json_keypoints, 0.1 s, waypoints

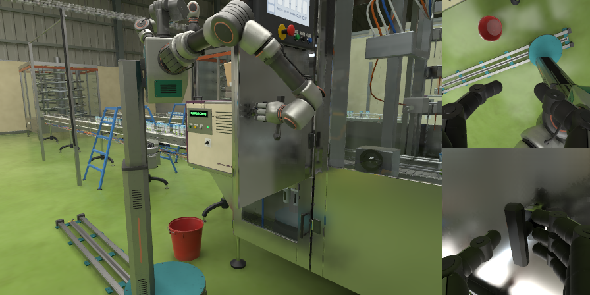R 381 -438 1191, -1 100 1, -100 -1 5, 36, tips 0 -27 145, 23 26 147, 0 26 147, -23 27 147. L 276 398 1546, 0 0 -100, 0 -100 0, 37, tips 0 31 145, 23 -101 130, 0 -24 145, -23 -101 130. Base. Camera -95 -1478 1248, 27 95 -17, 96 -28 -2
{"right": {"points": [382.1, -557.9, 1190.2, 409.3, -437.7, 1189.9, 353.4, -438.0, 1192.5], "thumb": [0.0, -27.3, 144.5], "index": [23.0, 26.2, 146.8], "middle": [0.0, 26.4, 146.8], "ring": [-23.0, 26.6, 146.9]}, "left": {"points": [275.7, 397.9, 1665.8, 275.7, 369.5, 1545.8, 275.7, 426.2, 1545.8], "thumb": [0.0, 30.6, 144.6], "index": [23.0, -101.4, 129.7], "middle": [0.0, -23.8, 145.4], "ring": [-23.0, -101.4, 129.7]}, "base": [0.0, 0.0, 0.000]}

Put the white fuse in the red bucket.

{"right": {"points": [382.0, -557.3, 1190.2, 409.2, -437.2, 1190.0, 353.3, -437.5, 1192.6], "thumb": [0.0, -27.8, 144.6], "index": [23.0, 25.6, 146.9], "middle": [0.0, 25.5, 146.6], "ring": [-23.0, 26.1, 146.2]}, "left": {"points": [275.8, 397.9, 1665.8, 275.8, 366.2, 1545.8, 275.8, 429.7, 1545.8], "thumb": [0.0, 31.9, 145.5], "index": [23.0, -101.9, 128.9], "middle": [0.0, -29.5, 146.2], "ring": [-23.0, -101.8, 129.1]}, "base": [-0.1, 0.3, 0.001]}
